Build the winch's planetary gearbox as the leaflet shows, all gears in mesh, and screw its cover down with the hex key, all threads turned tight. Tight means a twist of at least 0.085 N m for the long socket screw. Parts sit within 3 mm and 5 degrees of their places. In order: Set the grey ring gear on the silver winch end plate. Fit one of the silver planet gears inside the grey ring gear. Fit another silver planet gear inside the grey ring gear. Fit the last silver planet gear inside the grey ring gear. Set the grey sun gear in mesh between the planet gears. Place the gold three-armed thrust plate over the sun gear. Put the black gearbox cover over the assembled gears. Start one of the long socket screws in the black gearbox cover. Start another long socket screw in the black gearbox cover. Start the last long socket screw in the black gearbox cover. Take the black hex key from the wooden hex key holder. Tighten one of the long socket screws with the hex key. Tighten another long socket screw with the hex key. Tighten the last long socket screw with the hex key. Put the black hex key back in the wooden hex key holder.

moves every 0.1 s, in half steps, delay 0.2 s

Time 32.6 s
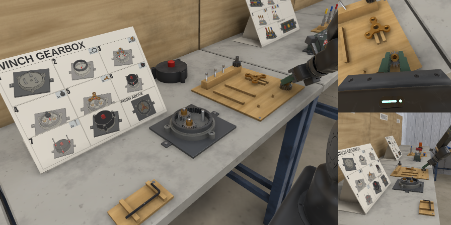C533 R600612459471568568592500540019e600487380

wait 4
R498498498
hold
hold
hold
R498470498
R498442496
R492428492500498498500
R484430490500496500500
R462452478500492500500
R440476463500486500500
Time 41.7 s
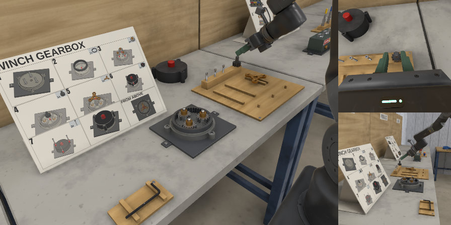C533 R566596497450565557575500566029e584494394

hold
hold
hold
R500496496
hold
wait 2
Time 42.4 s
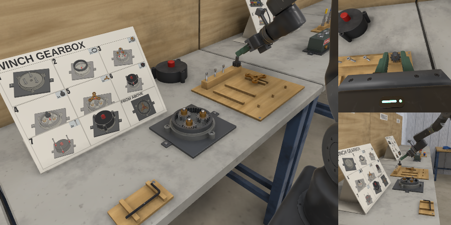C533 R566596497450565557575500566029e584494394

R490508510
R480520518
R484528514500500502500
R494526504
R500514500
hold
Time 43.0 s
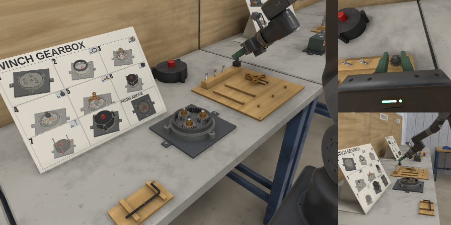C533 R563601500449565557575501566029e583498399

hold
R500498496500500500471
hold
hold
hold
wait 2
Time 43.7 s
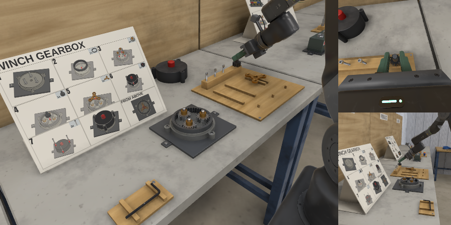C533 R563602500449565557575501566013e583498399

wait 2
R500472498
R500446496
R494436486500498500500
R486442472500496500500
R472464450500492500500
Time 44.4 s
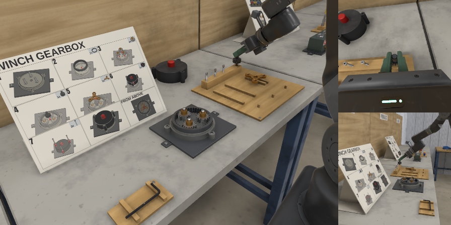C533 R563593499449565557575501567013e583494394

R459486430500488500500
R451496416502486500500
R449498408500486500500
R447498404500484500500
R445498402500484500500
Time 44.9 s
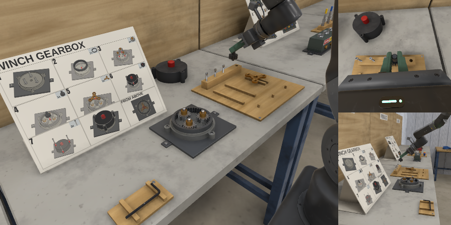C533 R553589483444565552568500573013e579486381

R445498402498484500500
R447498404498484500500
R447498404500484500500
R445498404500484500500
R445498404500484502500
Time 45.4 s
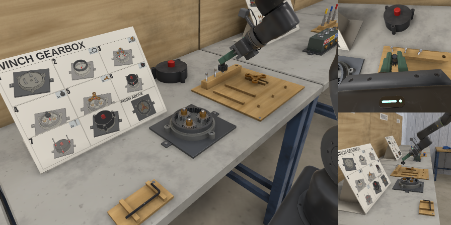C533 R538589457438565543557500582013e576480366

R445498402500484502500
R445498402498484500500
R445498404498484500500
R447500404500484500500
R449500406500484500500
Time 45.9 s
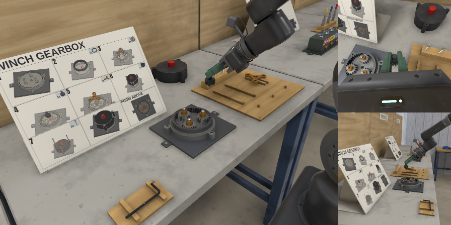C533 R522589431432565534545501589013e575476352

R451498414500486500500
R457502426500488502500
R474518448500492502500
R486536472498494500500
R494546490
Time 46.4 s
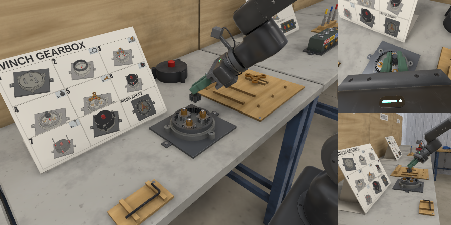C533 R509591407428565525533500594013e574475344

R498548498
R502530500
R502508500
hold
hold
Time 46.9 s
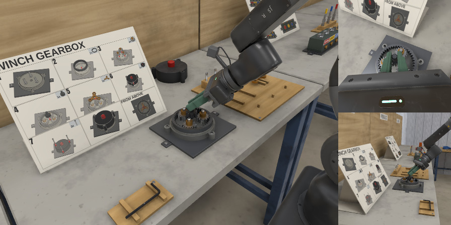C533 R508600406428565523532501595013e569477354

R500504500502502500500
R500510500
R502512498
R502514498
R500518500
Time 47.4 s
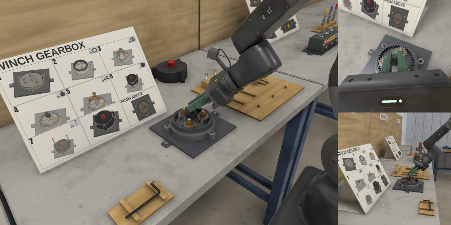C533 R508601406428565524532500595013e568478356

R500520500
R502512498
R502504498
hold
hold
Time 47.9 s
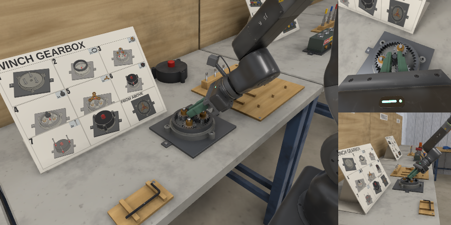C533 R508606406428565525532500595013e567479361

R500500498500500500510
R500500498500500500507
hold
hold
hold
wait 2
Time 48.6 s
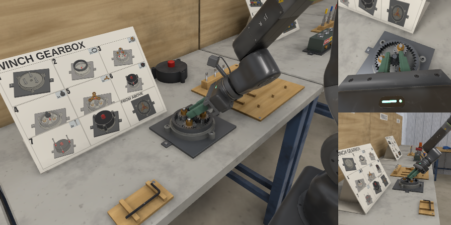C533 R508606406428565524532500595020e567479361

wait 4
R500500500
hold
hold
hold
R502474498
R504450502500500500504
R518446514
R534458532500502500510
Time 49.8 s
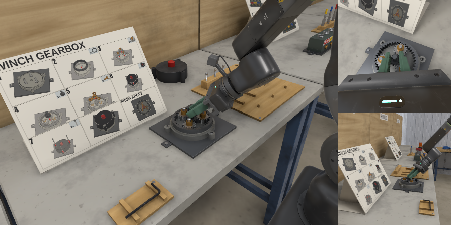C533 R508600407428565524532500595020e569477355

R552476550
R567494561500502500517
R575502571
R577504573500502498508
R577504573
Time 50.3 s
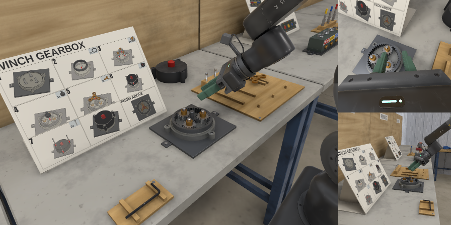C533 R524595421428565525533501594037e575477356

R577502571500502498507
R577502571
R577502571502502500507
R577502573
R577502573500502498507
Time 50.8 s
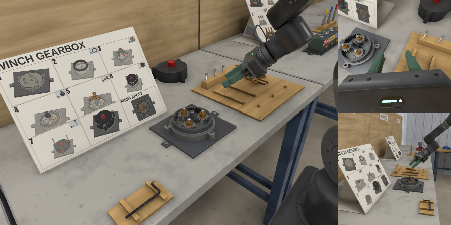C533 R543595439429565526534501594059e581481370

R577502571
R577500571500502498507
R577500571
R575504569502504500505
R567518561
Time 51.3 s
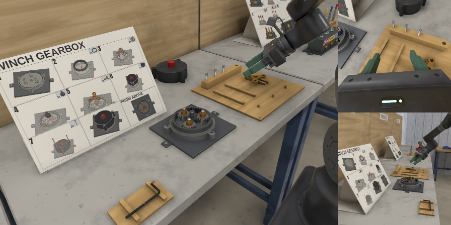C533 R568596461430566526535501593073e590488384

R552532548500502498500
R530544528
R510548510
R502530502
R500508498
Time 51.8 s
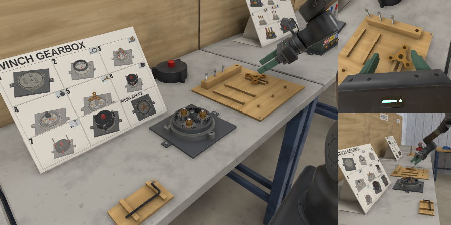C533 R580604472431567527537501593078e597497396

hold
hold
hold
hold
R484508504
R470518508
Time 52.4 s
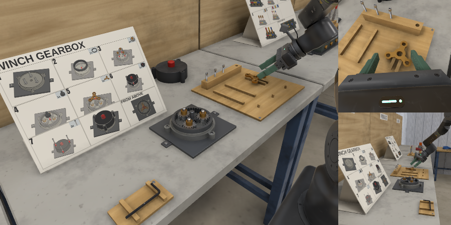C533 R580607472431567528537500593078e597498397

R476528506
R490528502502500500500
R498516498
hold
R500498498
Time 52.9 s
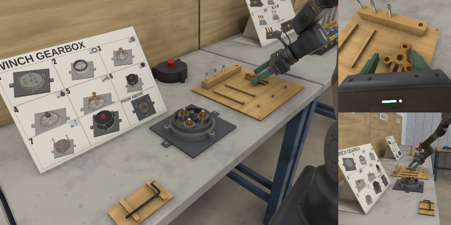C533 R575613474431566528537500593078e596501401

R500498498500500500460
R500500498500500500460
R500498498500500500460
hold
hold
hold
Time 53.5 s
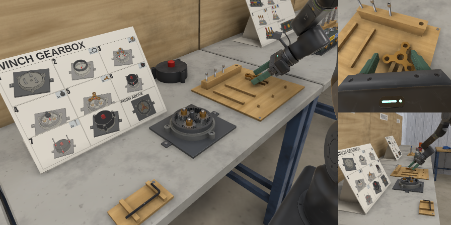C533 R576613474431566528537500593078e596501401

hold
R498500498500500500460
R498500498500500500490
R500500498500500500490
R500500498500500500490
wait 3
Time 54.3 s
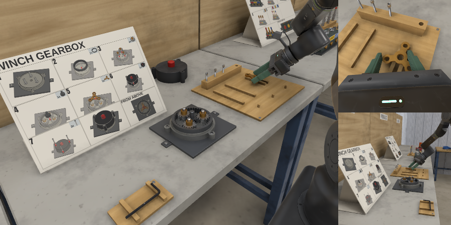C533 R575613474431566528537500593061e596501401

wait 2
R500472498
R498444496
R488430484
R476436472
R458458454
R441482437
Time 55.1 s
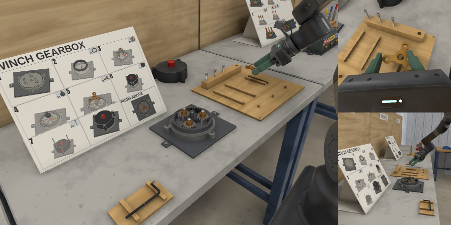C533 R573600471431567528537500593061e593494392

R431494427
R429496423
R427496421
R425496419
R425496419
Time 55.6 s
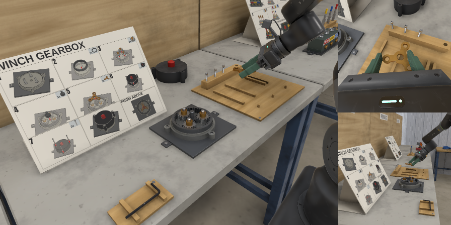C533 R554598452431566528537500593061e584485378

R427496419
R427496419
R425496421
R427496421
R427496421
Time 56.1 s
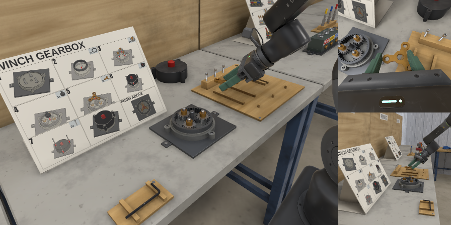C533 R533597431431567528537500593061e577479363

R427496419
R427496421
R433498427
R441500437
R460512456
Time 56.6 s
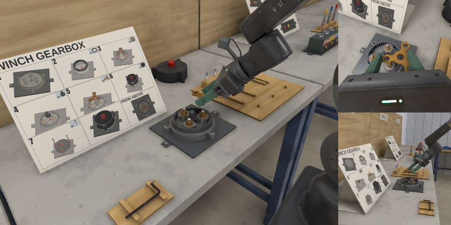C533 R512597408431567528537500593061e572476349

R478522476
R490516492
R498506498
hold
hold
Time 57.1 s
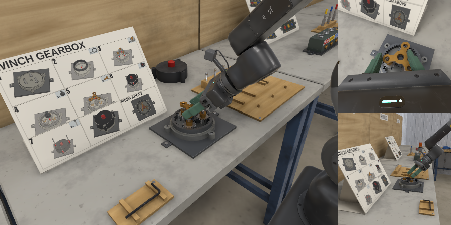C533 R507600403431567528537500593061e569476351

R502502500500500502500
R502506500500500504500
R500508500
R500510500
R500514498
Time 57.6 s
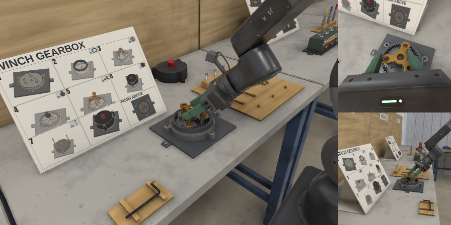C533 R507602403429565528537501593061e569477354

R502516498
R500512500
R500504500
hold
hold
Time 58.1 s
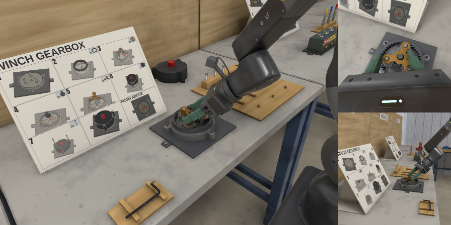C533 R507605403429565528537500593061e567478358

R500500498500502500510
hold
hold
R500500500
hold
hold
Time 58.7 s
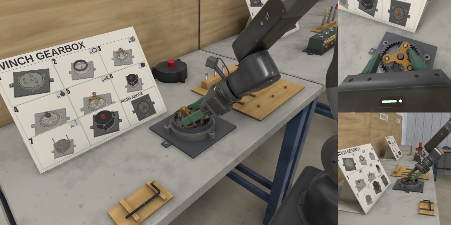C533 R507605403430565528538500593071e567478358

R500474498
R500450502
R500446518
R496456542500500500496
R493476568
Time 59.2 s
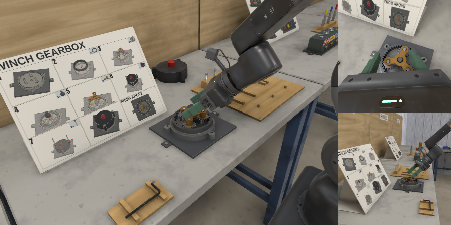C533 R507597405430565528538500593071e571476348

R491494586500502500493
R489502598
R489500602502502502500
R491500602502502502497
R491500602502504500494
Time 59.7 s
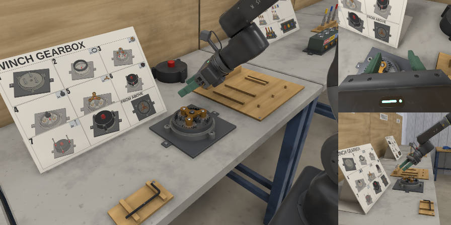C533 R505594429429565528538501592064e567479360

R491500604
R491500604502502502497
R489502602502502502500
R489500602502504502497
R491500602
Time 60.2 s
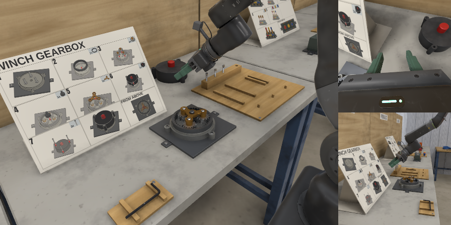C533 R502595461430564530540501592052e562487379

R491500602502502500497
R491500602502502500500
R491498598502502502500
R491498592502504502500
R491500582502504502497
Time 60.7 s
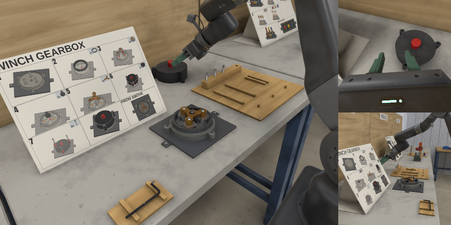C533 R500595487430564532541500591049e558499396

R495510556
R498518532
R498512512
hold
hold
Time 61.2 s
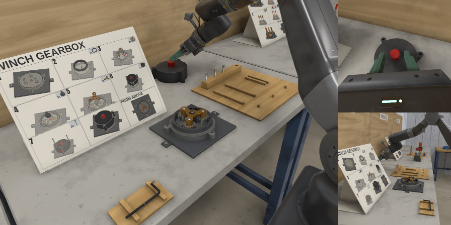C533 R499598501430563533543500590046e556508405

hold
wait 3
R500496496
hold
hold
hold
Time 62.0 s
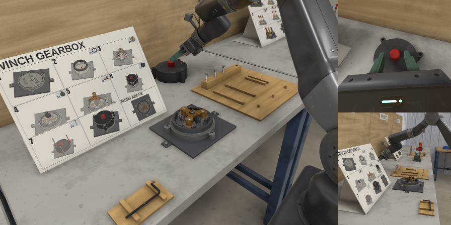C533 R498598501430563533543500590046e556508405

R486508504
R474520508
R478528506
R492528500
R500514498
hold
